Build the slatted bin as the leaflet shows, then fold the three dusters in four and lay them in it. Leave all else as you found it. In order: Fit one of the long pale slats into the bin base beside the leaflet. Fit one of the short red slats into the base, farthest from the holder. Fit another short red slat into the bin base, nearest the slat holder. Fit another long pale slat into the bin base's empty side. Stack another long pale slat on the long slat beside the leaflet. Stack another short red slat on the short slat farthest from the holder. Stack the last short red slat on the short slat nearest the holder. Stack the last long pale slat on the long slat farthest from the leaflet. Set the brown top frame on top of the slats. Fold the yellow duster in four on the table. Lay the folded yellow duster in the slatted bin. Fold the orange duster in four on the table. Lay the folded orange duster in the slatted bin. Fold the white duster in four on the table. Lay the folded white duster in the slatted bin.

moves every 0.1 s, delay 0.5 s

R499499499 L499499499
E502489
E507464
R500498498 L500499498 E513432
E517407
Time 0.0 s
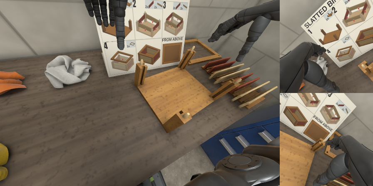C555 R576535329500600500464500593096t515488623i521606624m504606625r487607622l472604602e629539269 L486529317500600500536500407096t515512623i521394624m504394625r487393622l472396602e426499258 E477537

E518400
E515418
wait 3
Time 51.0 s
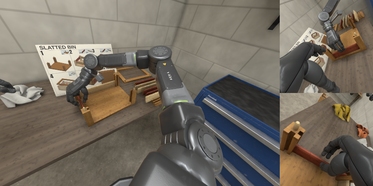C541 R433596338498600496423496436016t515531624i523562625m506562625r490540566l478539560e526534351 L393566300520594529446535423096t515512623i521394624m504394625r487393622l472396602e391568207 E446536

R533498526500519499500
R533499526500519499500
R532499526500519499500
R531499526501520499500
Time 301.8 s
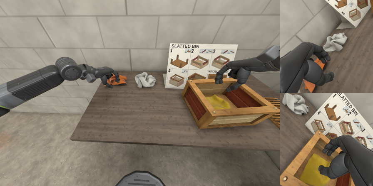C545 R581565329500600502484498599036t515522624i523572625m506572626r490540566l479539559e631547247 L458584358527595514442528424030t515476624i524431625m506431625r490460566l479461559e376556278 E503535

R449508516509499502500e479499536 L472489501489499490500t500503501i500498501m500498501l500500501
R450512518508499502500e476500537 L472488501489498489500i500497501m500497501r500500501l500500501
R452513519508500502500 L473489501489498489500i500498500
R453515521508500502500 L475490501489498489500
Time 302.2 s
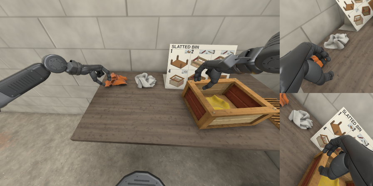C545 R560565334498599515481485597036t515521624i523572625m506572626r490540566l479539559e627546259 L447580358540591499447523418022t515471624i524434625m506434625r490460566l479461559e374557275 E503535

R453516522508500502500 L477492501489498489500e501499501
R454517522508500502500 L479492501490498489500
R454517521508500502500 L480492501490498489500
R454517521508500502500e462513529 L481494502490498488500
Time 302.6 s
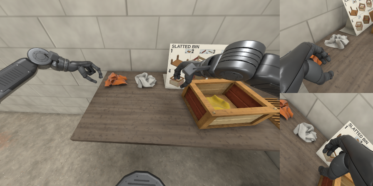C545 R540569341495597526481474595036t515521624i523572625m506572626r490540566l479539559e618546273 L437575358554583487452517414026t515474625i523433626m506432625r490460566l479461560e373557273 E503535

R454517522508500501500e460513527 L481494502490497488500
R455518523508500501500e459514524 L481493502491497488500
R457519523507500502500e460517521 L481494501491497489500
R462518522506500502500 L482494501490497489500
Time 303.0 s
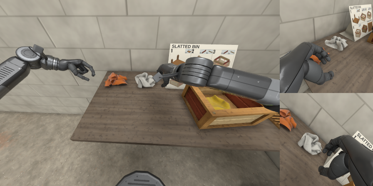C545 R521576351493593536482464591036t515521624i523572625m506572626r490540566l479539559e605551287 L428572359566572477457512411027t515474625i524432625m506432625r490460566l479461560e374558274 E503535

R468517520505500501500 L483494501490497489500
R472516519504500501500 L486494500492498490500
R474517519504500501500 L490495499495499493500
R475518520503500501500e470512507 L495497499497499496500
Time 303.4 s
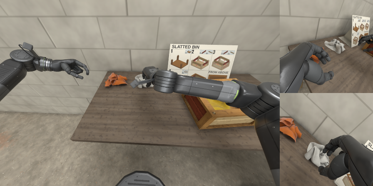C545 R503584361492589544482455587036t515521624i523572625m506572626r490540566l479539559e589556297 L421570360578556472462506408027t515474625i524432625m506432625r490460566l479461560e375559275 E503535

R475519520503500501500e469511505
R475518521503500501500e468511504
R475517520504500501500e467513503 L501498499
R476518520e467513502
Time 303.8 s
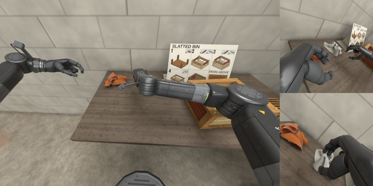C545 R491591369491587549483450585036t515521624i523572625m506572626r490540566l479539559e576562301 L415568360585542469465501406027t515474625i524432625m506432625r490460566l479461560e376560277 E503535

R476517519503500501500e466512500
R480514516503500501500
R486509511
R494505506
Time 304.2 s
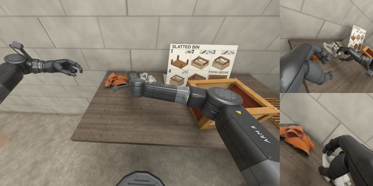C545 R480599378490585552483447583036t515521624i523572625m506572626r490540566l479539559e564567303 L414568360586540469466500406027t515474625i524432625m506432625r490460566l479461560e377560277 E503535

hold
hold
hold
hold
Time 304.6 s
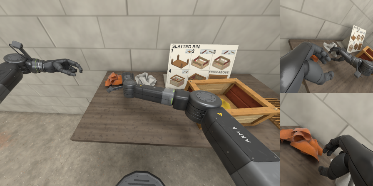C545 R472605385490583555484444581036t515521624i523572625m506572626r490540566l479539559e553570303 L414567360586540469466500406027t515474625i524432625m506432625r490460566l479461560e377560277 E503535

hold
hold
R502498499
hold
hold
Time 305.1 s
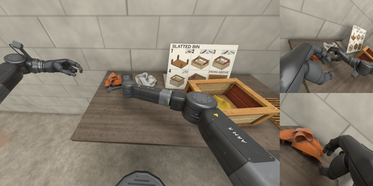C545 R471605386489583555484444581036t515521624i523572625m506572626r490540566l479539559e552571303 L414567360586540469466500406027t515474625i524432625m506432625r490460566l479461560e377560277 E503535

hold
R501499500
R500501502
R499502503
R499502504
R499502504
R500502504
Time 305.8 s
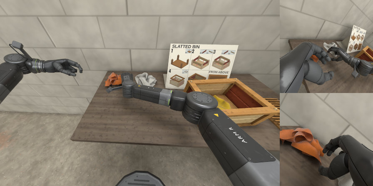C545 R472605386489583555484444581036t515521624i523572625m506572626r490540566l479539559e552571303 L414567360586540469466500406027t515474625i524432625m506432625r490460566l479461560e377560277 E503535

R500502504
R500502504
R499502504
R499502503
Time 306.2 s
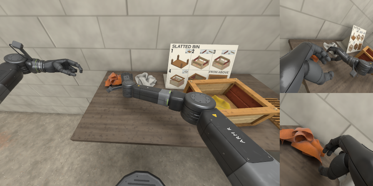C545 R471607388489583555484444581036t515521624i523572625m506572626r490540566l479539559e550571303 L414567360586540469466500406027t515474625i524432625m506432625r490460566l479461560e377560277 E503535

R499501504
R499501504
R500501505
R499501504
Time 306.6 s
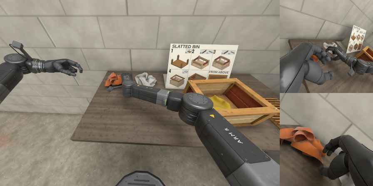C545 R471608390489583555484444581036t515521624i523572625m506572626r490540566l479539559e549572302 L414567360586540469466500406027t515474625i524432625m506432625r490460566l479461560e377560277 E503535

R499500505
R499499505
R500499505
R500499505
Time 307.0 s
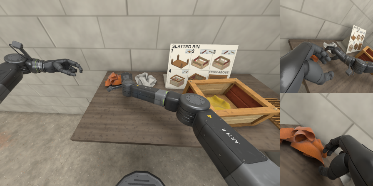C545 R470609392489583555484444581036t515521624i523572625m506572626r490540566l479539559e546573302 L414567360586540469466500406027t515474625i524432625m506432625r490460566l479461560e377560277 E503535

R500499505
R500499505
R500498505
R500498503
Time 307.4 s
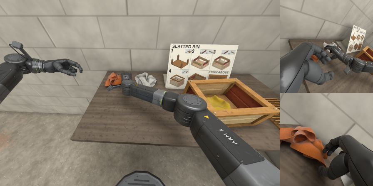C545 R469610395489583555484444581036t515521624i523572625m506572626r490540566l479539559e543573302 L414567360586540469466500406027t515474625i524432625m506432625r490460566l479461560e377560277 E503535

hold
hold
hold
Rt500504500i500495500m500494500
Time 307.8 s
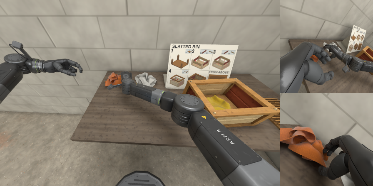C545 R469610397489583555484444581036t515521624i523572625m506572626r490540566l479539559e541573301 L414567360586540469466500406027t515474625i524432625m506432625r490460566l479461560e377560277 E503535

R502499498
R502499497500500501500t500504500i500495500m500494500
R502499497t500504500i500495500m500494500
R502499497t500504500i500495500m500494500
R502499497t500504500i500495500m500494500
R502500496t500504500i500495500m500494499
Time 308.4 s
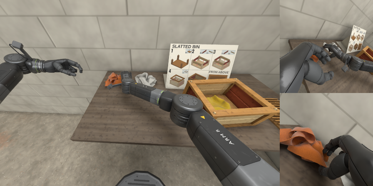C545 R469610397489583555484444581032t515523624i523570625m506569626r490540566l479539559e540572301 L414567360586540469466500406027t515474625i524432625m506432625r490460566l479461560e377560277 E503535

Rt500504500i500495500m500494500
R502499497t500504500i500495500m500495500
R502499497t500505500i500494500m500495500
R502499497t500505500i500494500m500494500
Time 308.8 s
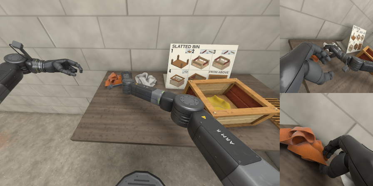C545 R469610397489583555484444581020t515527624i523563625m506562626r490540566l479539559e541573301 L414567360586540469466500406027t515474625i524432625m506432625r490460566l479461560e377560277 E503535

R502499497t500505500i500494500m500494500
Rt500505500i500494499m500494500
Rt500505500i500493499
Rt500507500
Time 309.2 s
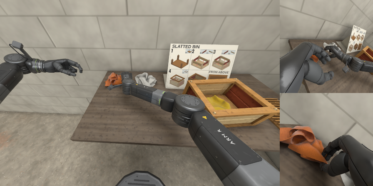C545 R469610396489583555484444581009t515532624i524557626m506555626r490540566l479539559e542573301 L414567360586540469466500406027t515474625i524432625m506432625r490460566l479461560e377560277 E503535

Rt500508498i499496499m500494497
Rt501517494i497493497m499490494r500500498l500500498
Rt502525490i496490495m498487492r500500497l501500497
Rt502527490i496489495m497487492
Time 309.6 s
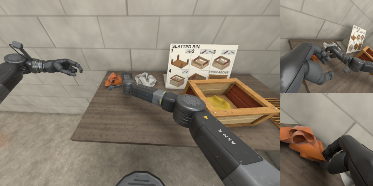C545 R470610395489583555484444581000t515535625i524551626m506550627r490540566l479539559e543573302 L414567360586540469466500406027t515474625i524432625m506432625r490460566l479461560e377560277 E503535

Rr500500497l501501497
Rt502526490r500500497
Rl500500498
Rr500500497l500500498
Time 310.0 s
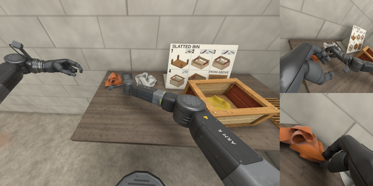C545 R470610395489583555484444581000t515535626i524549625m508550627r490540565l479539558e543573301 L414567360586540469466500406027t515474625i524432625m506432625r490460566l479461560e377560277 E503535

R502497498l500500498
R502493496r500501497l500501498e503495501
R503487494501500500500l500501498e507491503
R504481492e509490503
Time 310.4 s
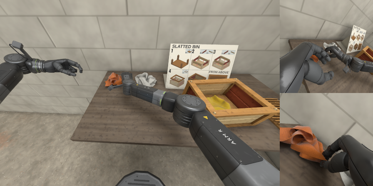C545 R470610395489583555484444581000t516536626i523549625m509551627r490540561l479540555e543573301 L414567360586540469466500406027t515474625i524432625m506432625r490460566l479461560e377560277 E503535

R505478491r500501499l500501499e511490503
R505476491
R505477491r499501499
R504477491r499501499
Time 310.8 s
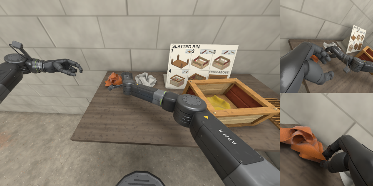C545 R470609395489583555484444581000t516536626i523549625m509551627r490541558l479540552e545572302 L414567360586540469466500406027t515474625i524432625m506432625r490460566l479461560e377560277 E503535

R504479492
R503484493r500501499
R503489495
hold
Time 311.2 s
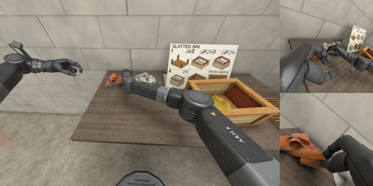C545 R471601392489582556484443581000t516536626i523549625m509551627r490542557l478541551e550567303 L414567360586540469466500406027t515474625i524432625m506432625r490460566l479461560e377560277 E503535

hold
hold
hold
R501493496
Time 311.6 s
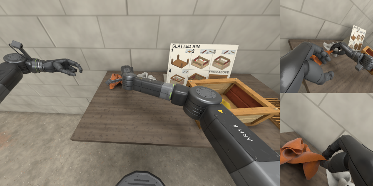C545 R472594389489582556484443581000t516536626i523549625m509551627r490543556l478541551e553565304 L414567360586540469466500406027t515474625i524432625m506432625r490460566l479461560e377560277 E503535

R501486493
R501477488500499500500e505486501
R501473485e505483502
R501469484e506481501
R502470484
